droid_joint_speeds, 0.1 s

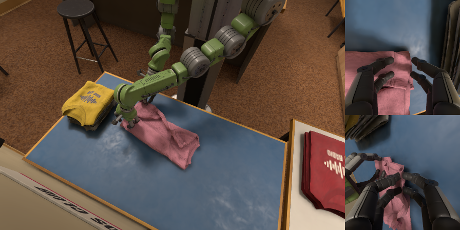R joints -17 -38 34 118 133 105 -8, 410 -156 882, 50 -9 -86, -85 15 -51, 0, tips 18 -8 145, 18 7 144, -18 7 144, -18 -9 144. L joints -36 38 25 26 160 100 -95, 535 -195 842, -3 -20 -98, -17 -96 21, 37, tips 19 27 147, 18 -26 146, -18 -26 146, -18 26 147. Torso joints 722. Base. Camera 861 155 1615, -50 -17 -85, -41 91 6

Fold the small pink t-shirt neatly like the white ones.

[-0.09, -0.07, -0.03, 0.12, -0.04, -0.10, 0.13, 1.00, 0.000, 0.000, 0.000, 0.000, 0.000, 0.000, 0.000, 0.000, 0.000, 0.000, 0.000, 0.000, 0.00, 0.01, -0.01, -0.01, 0.00, -0.01, 0.00, 0.68, 0.000, 0.000, 0.000, 0.000, 0.000, 0.000, 0.000, 0.000, 0.000, 0.000, 0.000, 0.000, 0.000, 0.000, 0.000, 0.00]
